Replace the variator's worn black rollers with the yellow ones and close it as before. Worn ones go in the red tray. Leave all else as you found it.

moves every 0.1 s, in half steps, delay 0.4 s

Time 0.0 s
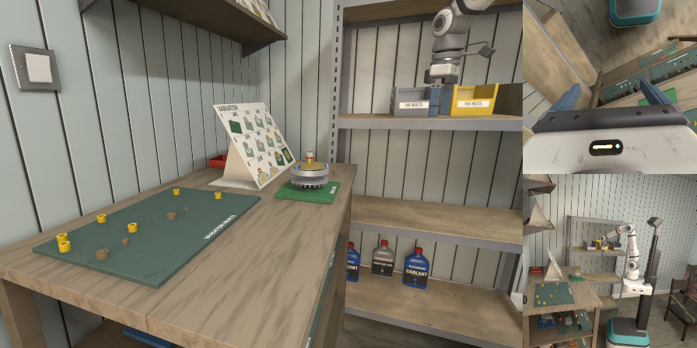C515 R626514447500600501431501428110e643414366

hold
R494500492
R487500481
R474498459500504500500
R456498436500512500500
R441498414500522500500
R431500400500534500500
R429500393500542500500
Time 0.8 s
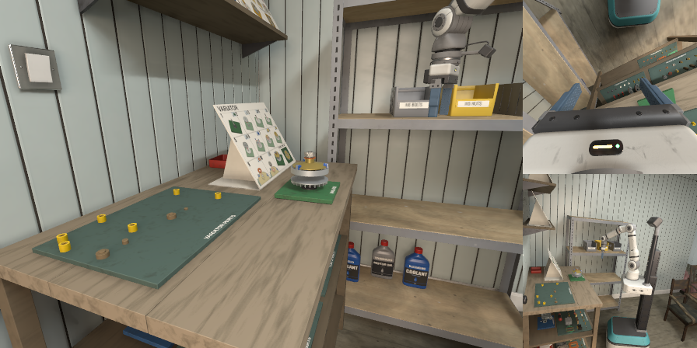C515 R624514444500600501431501428110e643413364

R427498393499546502500
R425498392497548501500
R425500392497550501500
R425500392497550501500
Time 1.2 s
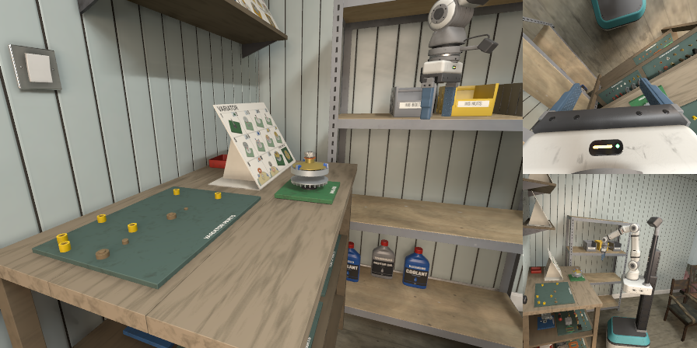C515 R611514425501600501418501443110e643411352

R427498391499548502500
R427500391500548500500
R425500392497548501500
R426500396497544501500
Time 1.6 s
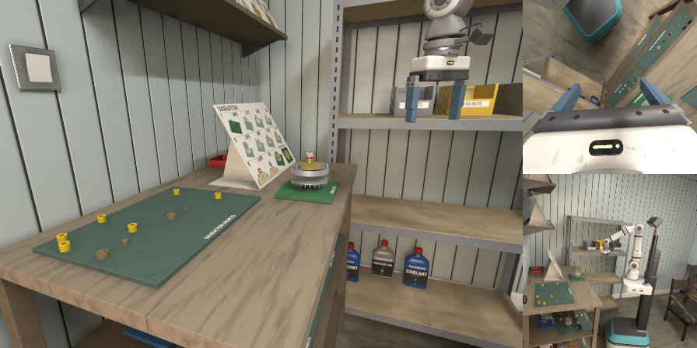C515 R595514402500600501403501476110e647410341

R431500400497538501500
R439500412497528501500
R450498430497516501500
R464500450499508502500
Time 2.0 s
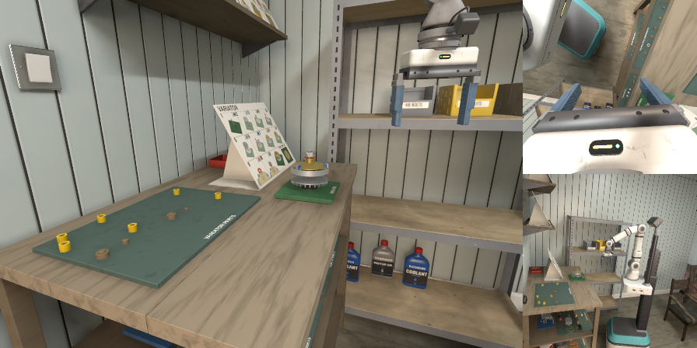C515 R579514379500600501401500511110e650410339

R477500469
R489500483
R496500494498500499500
hold
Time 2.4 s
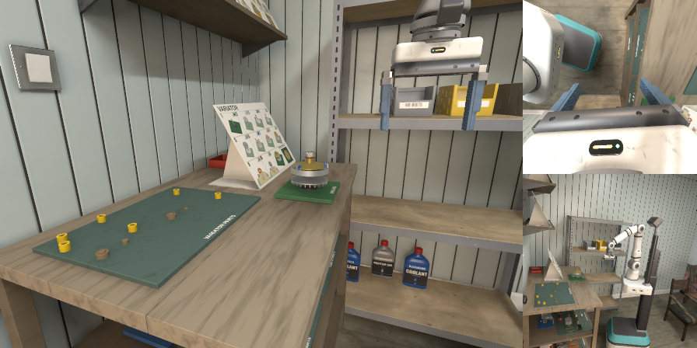C515 R567514361500600500404500529110e645410340

hold
hold
B500500498
B500500491
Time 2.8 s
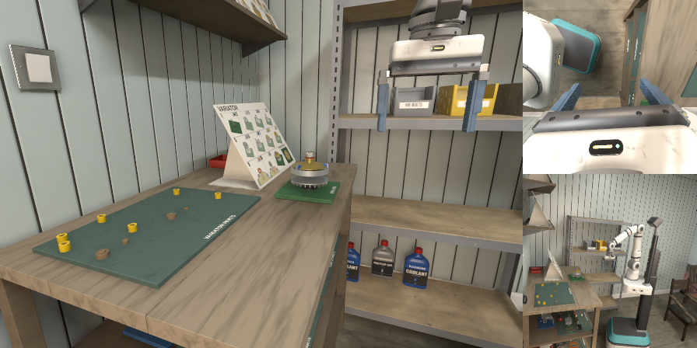C515 R565514358500600500404500530110e644410341

B500500481
B500500468
R499500502 B500500455
B499500443
B499500432
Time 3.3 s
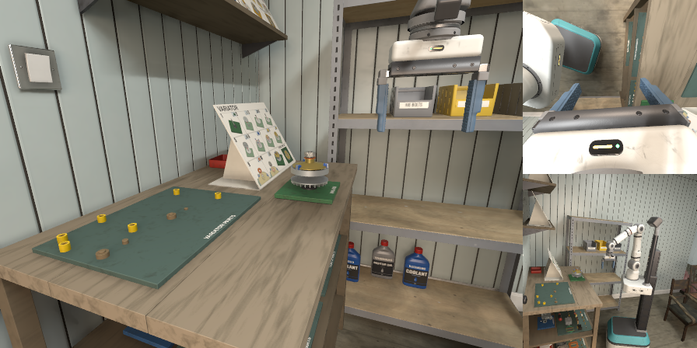C515 R565514359500600500405500530110e644410341

B499500422
R502500501 B500500413
R501500503 B500500405
B500500397
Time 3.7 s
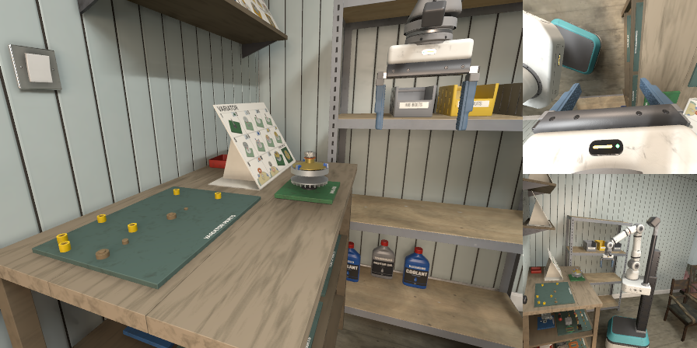C515 R568514368500600500408500539110e644410342

R500500500 B500499391
B500499384
B499500380
B499499379
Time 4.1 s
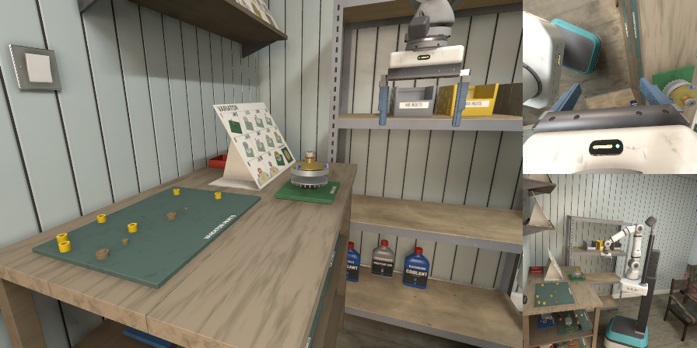C515 R576514383500600500416500554110e647410344

B501496382
R506500508 B499498386
B498499388
B502494400
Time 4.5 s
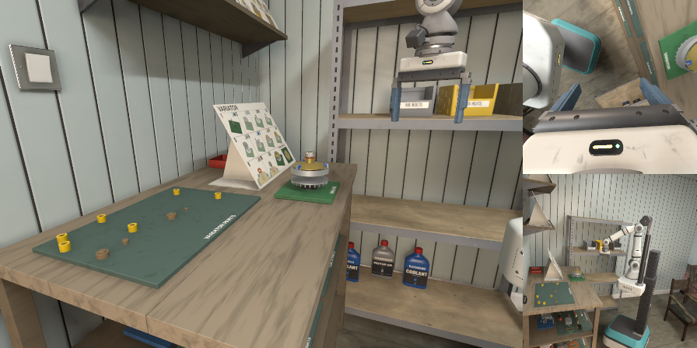C515 R591514400500600500431500573110e650410346

B501495408
B498498415
B500494425
R509502505 B499493434
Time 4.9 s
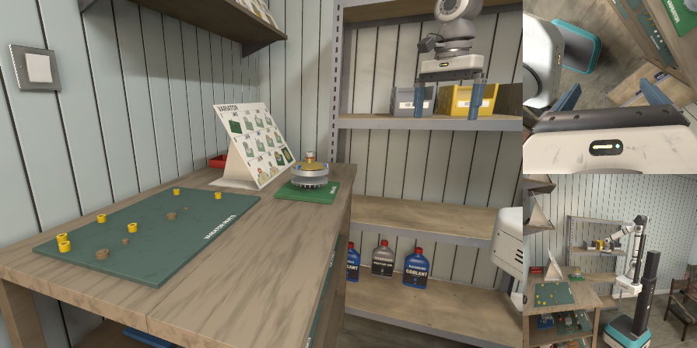C515 R611514416500600500453500588110e654410348

B497496440
R487498494 B498493448
B498492459
B498493469
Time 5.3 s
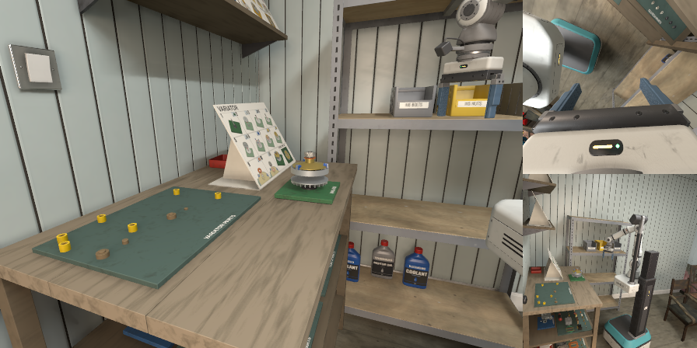C515 R629514425500600500470500595110e658410349

R493500496 B499493478
B505492482
B514492478
B526492475
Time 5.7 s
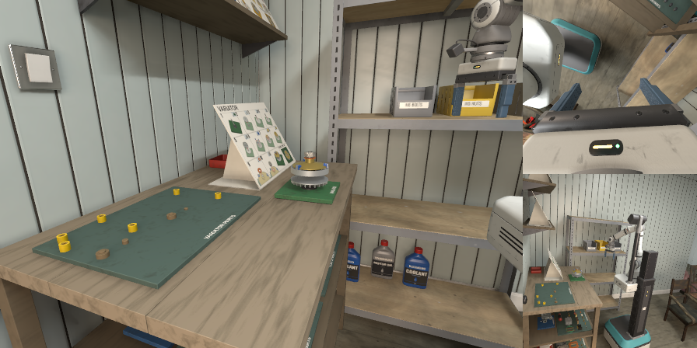C515 R638514427500600500480500598110e660410349

B536494475
B541495474
B544495467
B543495464
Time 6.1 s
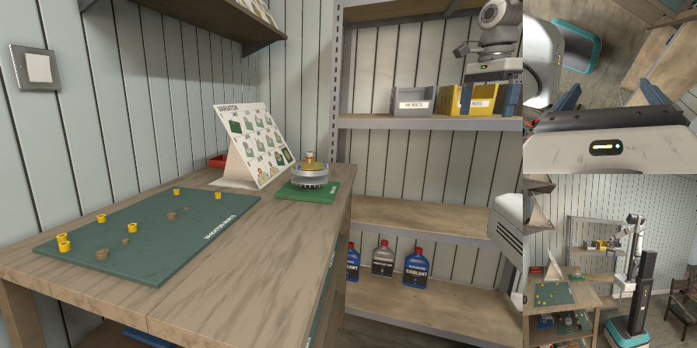C515 R646514431500600500487500599110e662410352

B539495465
B532495470
B523495481
R498498499 B511494494
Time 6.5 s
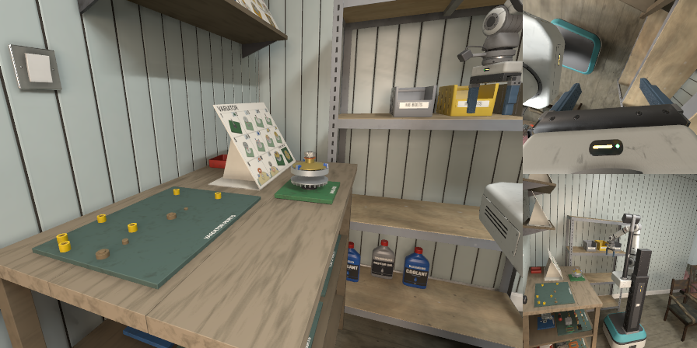C515 R660514447500600500495500600110e671410367

R495498496
hold
hold
hold
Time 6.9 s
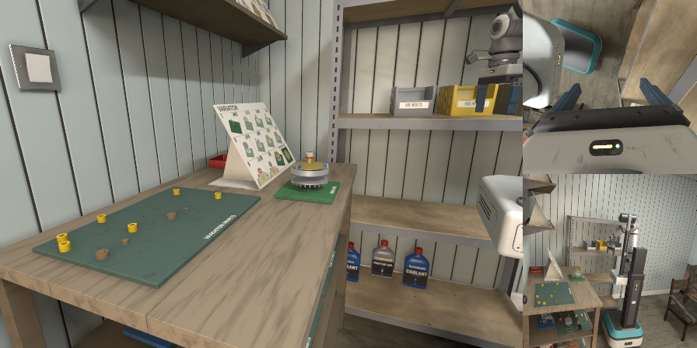C515 R676514462500600500504500600110e678410380

hold
hold
hold
B500500501
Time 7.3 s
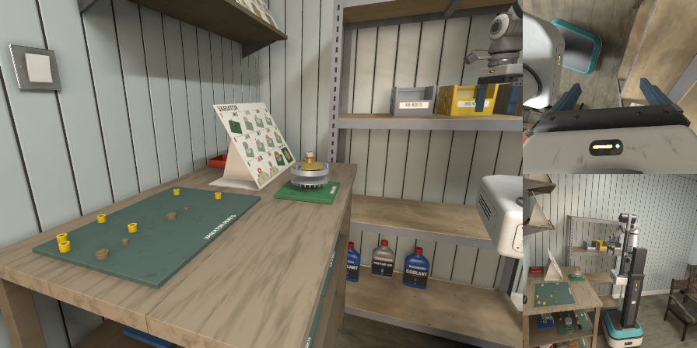C515 R675514462500600500504500600110e679410381

B501500504
B503500510
B506500520
B508500530
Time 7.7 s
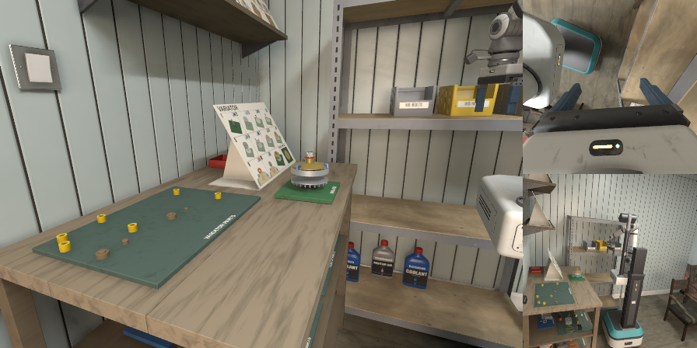C515 R675514461500600500504500600110e679410381

B510500541
R498500499 B512501552
B514501563
B515501573
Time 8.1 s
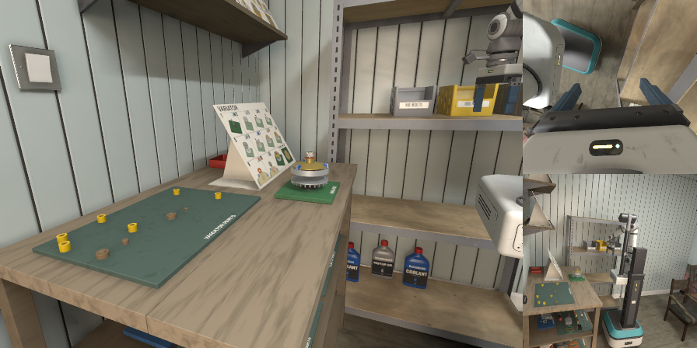C515 R674514463500600500502500600110e679410382

B516502582
R498500499 B519503590
B521504597
B521503602
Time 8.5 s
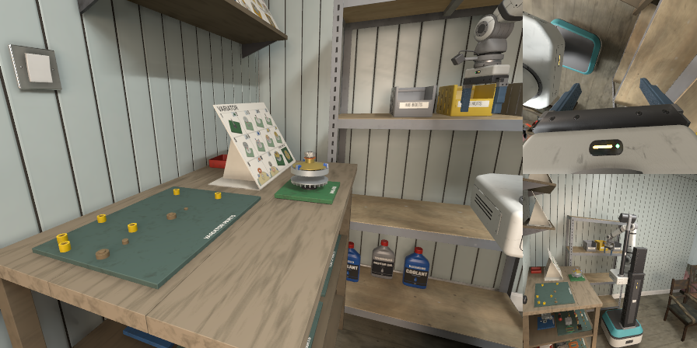C515 R667514467500600500493500600110e679410386

B522504608
R499498497500498500500 B524507610
B524506612
B524505613
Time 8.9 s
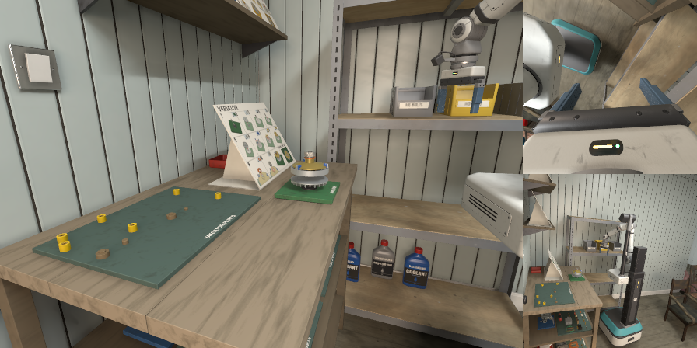C515 R652514472500600500476500597110e679410394

B527510611
B529511603
R494506506 B524503590
B523506594
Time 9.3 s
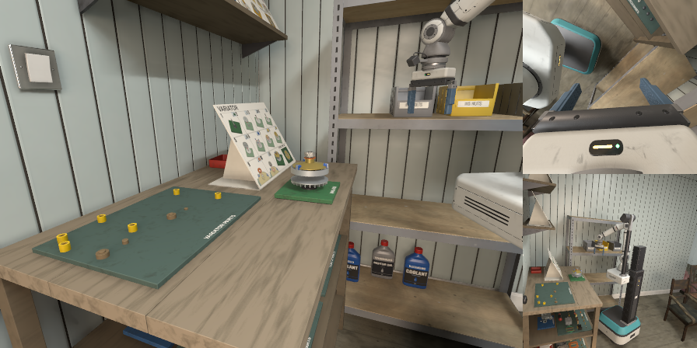C515 R631514472500600499452501587110e676410403

B525511590
B521505583
B521505586
B524511577
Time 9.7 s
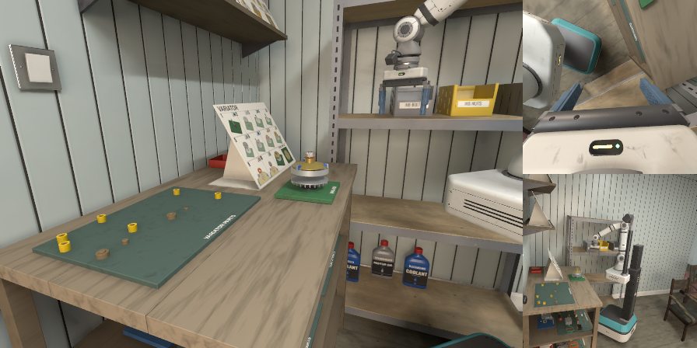C515 R608513466500600500429500570110e669410414

B522508570
B519504568
B521508566
B520509562
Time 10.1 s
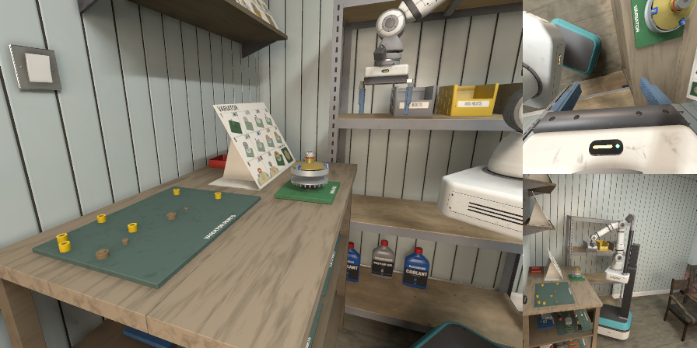C515 R586513454499600500412499548110e660410421

B516505555
B515506556
B515509548
R487506500 B511507542
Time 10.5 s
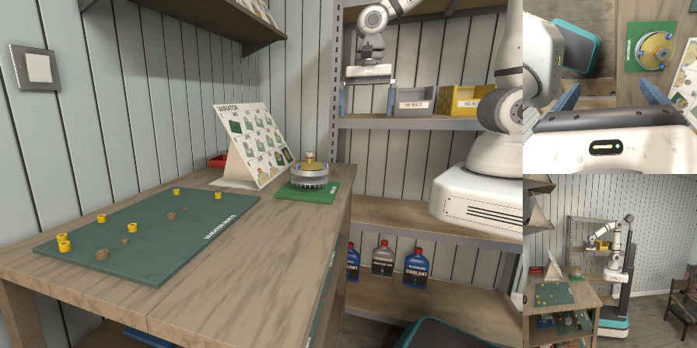C515 R570514443501600500405500530110e650410425

R509496503499502502500 B509507541
B508510532
B504509525
R501500503 B501508521
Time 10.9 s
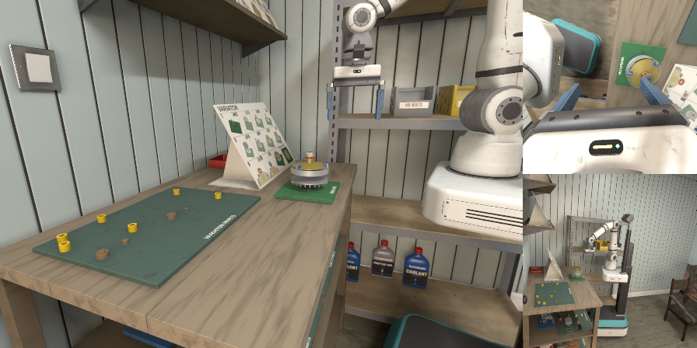C515 R561515433501600500401501515110e643410428

R506496502 B500510515
R497500501
hold
hold
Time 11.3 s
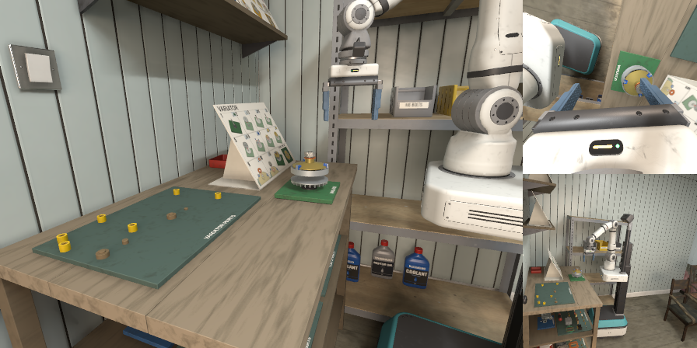C515 R558514429500600500400500508110e639410429

hold
hold
hold
hold
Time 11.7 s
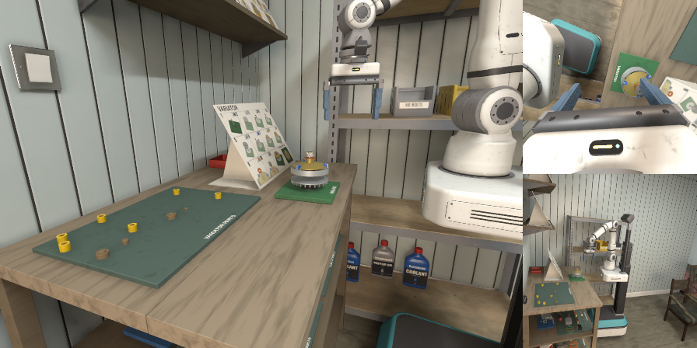C515 R558514428500600500400500506110e639410429

hold
hold
R493504508500500500460 B500500500
R482508515500500500460
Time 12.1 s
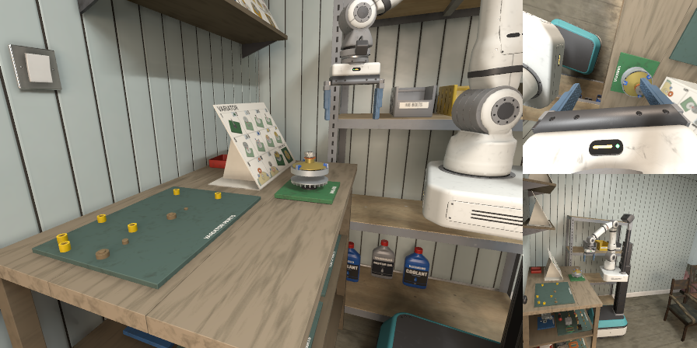C515 R558514427500600500400500506110e639410429

R464516530500504500460
R452522543500506500460
R440532558500510500460
R429542565500512500460
R433546560502510501464
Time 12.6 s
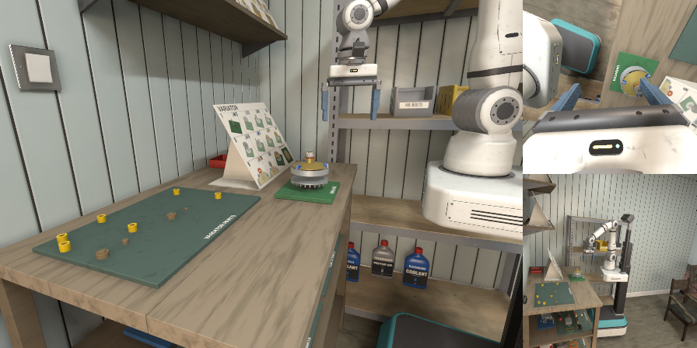C515 R556515429500600500400500506106e637410429

R445546551502508501500
R463544534501506503500
R478542520
R493532508
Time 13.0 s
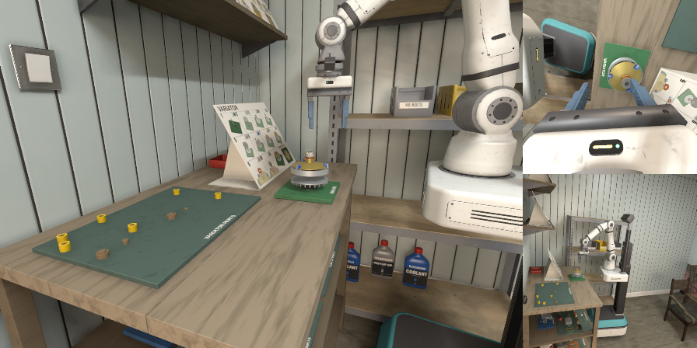C515 R544522441500600499401501513070e621413432

R499522502
R500510500
hold
hold
